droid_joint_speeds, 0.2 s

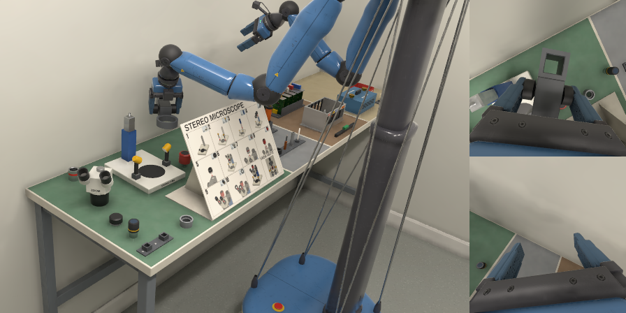R joints -10 5 125 0 -80 150, 579 -125 370, 75 14 -64, 47 -80 38, 94. L joints 20 17 88 17 -94 124, 569 323 192, 27 -22 -94, -62 -78 0, 80. Torso joints 831. Base. Camera -516 1516 857, 48 -75 -46, -80 -59 11

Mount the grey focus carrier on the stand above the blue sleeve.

[0.00, 0.00, 0.00, 0.00, 0.00, 0.00, 0.00, 0.30, 0.11, 0.31, -0.20, -0.18, 0.91, 0.25, 0.000, 0.000, 0.000, 0.00]
